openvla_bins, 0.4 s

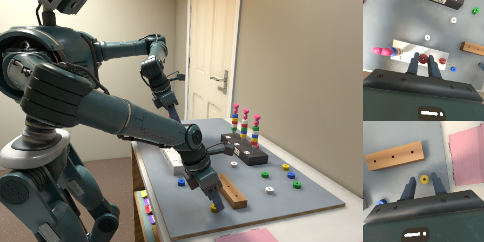R 90 211 702, 38 83 40, 30 30 -90, 40. L -18 -1 953, 37 83 41, 31 31 -90, 23. Base. Camera 460, 2 -95 -31

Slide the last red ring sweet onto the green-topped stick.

128 137 131 128 128 128 93 127 146 134 128 128 128 42 128 128 128
